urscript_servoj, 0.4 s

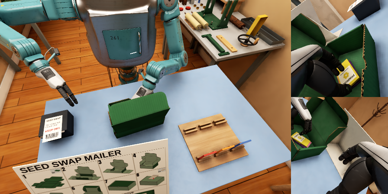R joints 124 84 -120 132 71 -37 21, 453 -260 182, 17 12 -98, 80 56 21, 91, tips 15 -6 124, 21 99 125, 4 100 126. L joints 35 17 -39 112 30 -73 3, 490 21 54, 11 -11 -99, -69 70 -16, 33, tips 15 -23 125, 21 -71 125, 4 -71 125. Torso joints 256. Base. Camera 844 7 667, -56 9 -82, 16 99 0
servoj([2.1562, 1.4744, -2.0939, 2.3105, 1.2456, -0.6386, 0.3747]) # right
rq_move(13) # right
set_thumb([0.015, -0.006, 0.124]) # right
set_index([0.021, 0.099, 0.125]) # right
set_middle([0.004, 0.100, 0.126]) # right
servoj([0.6134, 0.2912, -0.6737, 1.9488, 0.5200, -1.2667, 0.0536]) # left
rq_move(168) # left
set_thumb([0.015, -0.023, 0.125]) # left
set_index([0.021, -0.071, 0.125]) # left
set_middle([0.004, -0.071, 0.125]) # left
set_torso([0.256])
set_base([0.000, 0.000, 0.0000])

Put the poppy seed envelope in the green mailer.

servoj([2.1565, 1.4736, -2.0935, 2.3121, 1.2432, -0.6398, 0.3780]) # right
set_index([0.021, 0.100, 0.125]) # right
set_middle([0.005, 0.099, 0.125]) # right
servoj([0.6939, 0.3834, -0.5276, 2.1939, 0.6931, -1.4977, 0.1245]) # left
rq_move(169) # left
set_base([0.000, 0.000, 0.0002])
